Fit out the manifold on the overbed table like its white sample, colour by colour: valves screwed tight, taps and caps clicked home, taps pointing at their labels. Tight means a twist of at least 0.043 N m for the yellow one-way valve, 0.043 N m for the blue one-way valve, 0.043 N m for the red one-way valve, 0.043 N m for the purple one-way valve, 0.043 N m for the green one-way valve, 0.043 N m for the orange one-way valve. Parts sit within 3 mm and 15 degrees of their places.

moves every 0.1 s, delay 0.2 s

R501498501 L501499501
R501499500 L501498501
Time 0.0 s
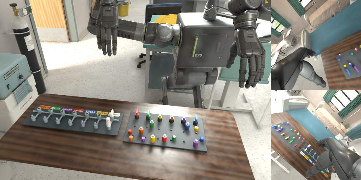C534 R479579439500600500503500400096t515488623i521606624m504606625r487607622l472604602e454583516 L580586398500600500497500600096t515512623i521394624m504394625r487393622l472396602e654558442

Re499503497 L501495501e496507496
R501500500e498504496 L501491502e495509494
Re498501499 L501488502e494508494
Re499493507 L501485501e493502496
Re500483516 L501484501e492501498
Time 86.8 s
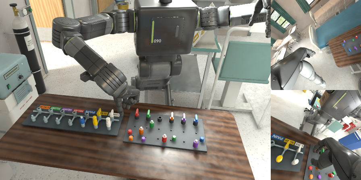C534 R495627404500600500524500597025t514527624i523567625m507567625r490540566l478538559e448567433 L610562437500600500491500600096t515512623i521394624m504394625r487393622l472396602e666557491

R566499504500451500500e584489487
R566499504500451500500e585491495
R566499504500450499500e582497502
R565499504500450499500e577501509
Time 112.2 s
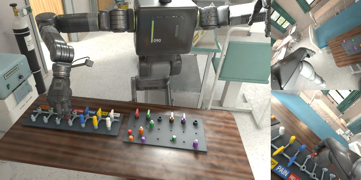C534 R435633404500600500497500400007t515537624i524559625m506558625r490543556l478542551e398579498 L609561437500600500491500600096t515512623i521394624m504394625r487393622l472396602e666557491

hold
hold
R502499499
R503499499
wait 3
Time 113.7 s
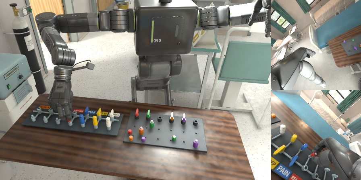C534 R436636405500600500496500400007t515536625i524558625m506558625r490543556l478542551e398579498 L609561438500600500491500600096t515512623i521394624m504394625r487393622l472396602e666557491

R501501499500547500500
R501501498500555500500
R501501498500561500500e518482442
R500501498500565500500
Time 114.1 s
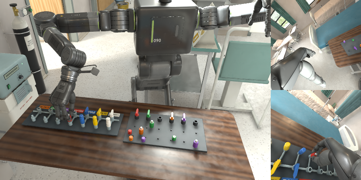C534 R436636405501600500445500416007t515536625i524558625m506558625r490543556l478542551e400575487 L610561438500600500491500600096t515512623i521394624m504394625r487393622l472396602e666557491

R500501499500566501500e529482438
R500501499501565501500
R500501499501564501500e531492453
R499501499501565500500
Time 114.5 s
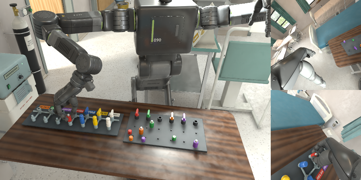C534 R436637404500600499401500486007t515536625i524558625m506558625r490543556l478542551e410569465 L610561438500600500490500600096t515512623i521394624m504394625r487393622l472396602e666557492

R499501500501565500500e525498469
R499502500501565500500t504517494i498492497e523495474
R499501500500565500500
R499501501500565500500
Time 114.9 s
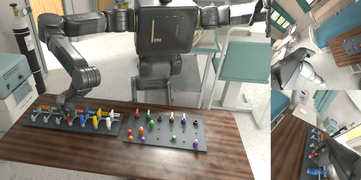C534 R436637404500600500424500565007t515536624i524558625m506558625r490543556l478542551e420568452 L610562437500600500490500600096t515512623i521394624m504394625r487393622l472396602e666557491

R499501501500565500500e504509495
R500501501501565500500
R500501501500565500500
R500501502500565499500
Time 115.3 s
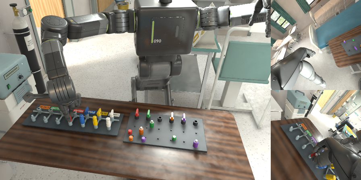C534 R436637404499600500499500600007t516536624i524558625m506558625r490543556l478542551e422570449 L610561437500600500491500600096t515512623i521394624m504394625r487393622l472396602e666557491

R500501502500565499500
R501501502500565499500
R501501502500565500500i498491497m500494498
R501501501500565500500
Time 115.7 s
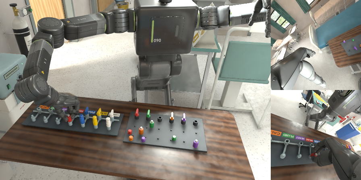C534 R436637404500600500574500567007t516536625i524558625m506557624r490543556l478542551e415573458 L609562437500600500491500600096t515512623i521394624m504394625r487393622l472396602e666557492

R501501501500556499500
R502501501500534499500
hold
hold
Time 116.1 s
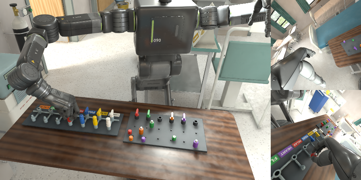C534 R435637404500600500600500502007t515536625i524558625m506557625r490543556l478542551e405575474 L609561438500600500491500600096t515512623i521394624m504394625r487393622l472396602e666557492

hold
R502500500500501500500t502516495i498493497m500495498
Rt501507498i499497499m500498499
Rt500499500i500501500m500501500
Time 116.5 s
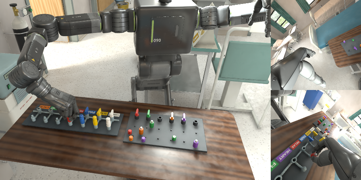C534 R436637404500600501600500500007t516535625i524557625m506557625r490543556l478542551e405575475 L609561437500600500491500600096t515512623i521394624m504394625r487393622l472396602e666557492

R502500500500495500500t500499500i500501500
R501496500500475500500t500499500i500502500m500502500
R500492500500453500500t500499500i500502500m500503500e521493462
R500491499500440500500t500496500i500504500m500505500e529492452
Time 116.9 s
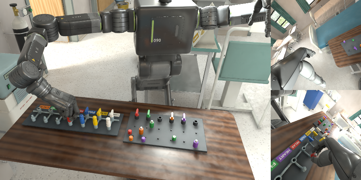C534 R436637404500600501600500504011t516533625i524559625m506558625r490543556l478542551e405575474 L609561437500600500491500600096t515512623i521394624m504394625r487393622l472396602e666557492

R501492499500436500500t500494499i500506500m500506500r500500503l500500503e531492456
R502495499500435500500t500496499r500499504l501498505e530496461
R502497500500435500500r500498507l501497506e526494470
R501498501501436500500l501498504
